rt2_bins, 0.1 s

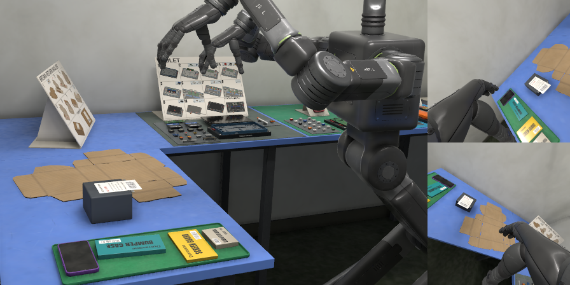R 397 -181 357, 0 0 -100, 100 0 0, 96, tips 15 -12 123, 21 106 124, 4 106 125, -13 107 122, -28 104 102. L 555 218 434, 0 0 -100, -100 0 0, 96, tips 15 12 123, 21 -106 124, 4 -106 125, -13 -107 122, -28 -104 102. Base. Camera 719 1518 623, -17 -95 -28, -99 16 4

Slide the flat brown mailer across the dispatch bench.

0 128 127 128 128 128 128 0 128 128 128 128 128 128 128 128 128 128 128 128 128 128 128 128 127 128 128 128 128 0 128 128 128 128 128 128 128 128 128 128 128 128 128 128 128 132 106 132
